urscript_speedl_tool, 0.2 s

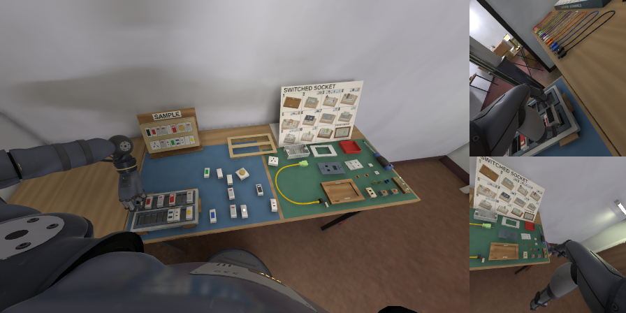R 528 305 122, 0 100 0, 46 0 89, 96, tips 15 -12 123, 21 106 124, 4 106 125, -13 107 122, -28 104 102. L -373 585 231, 1 100 -1, -15 1 99, 41, tips 15 -18 124, 24 -74 126, 7 -74 125, -10 -42 57, -22 -41 52. Base. Camera 656, 0 80 60, 100 0 0

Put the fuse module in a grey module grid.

speedl(in_tool([0.000, 0.000, 0.000, 0.00, 0.00, 0.00]), a=5) # right
rq_move(0) # right
set_thumb([0.000, 0.000, 0.000]) # right
set_index([0.000, 0.000, 0.000]) # right
set_middle([0.000, 0.000, 0.000]) # right
set_ring([0.000, 0.000, 0.000]) # right
set_little([0.000, 0.000, 0.000]) # right
speedl(in_tool([0.004, 0.001, 0.043, 0.02, -0.01, -0.02]), a=5) # left
rq_move(187) # left
set_thumb([0.000, 0.000, 0.000]) # left
set_index([0.000, 0.000, 0.000]) # left
set_middle([0.000, 0.000, 0.000]) # left
set_ring([0.000, 0.000, 0.000]) # left
set_little([0.000, 0.000, 0.000]) # left
set_base([0.000, 0.000, 0.00])
